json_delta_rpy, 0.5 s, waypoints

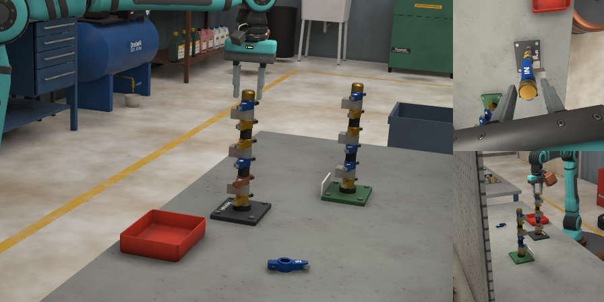R 408 532 291, 0 0 -100, -90 -44 1, 41. Camera 1331 -882 615, -55 79 -26, 81 58 5

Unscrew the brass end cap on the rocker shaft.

{"arm": {"position": {"x": 0.0, "y": 0.7, "z": -0.1}, "rotation": {"roll": 0.2, "pitch": -0.2, "yaw": -65.3}}}
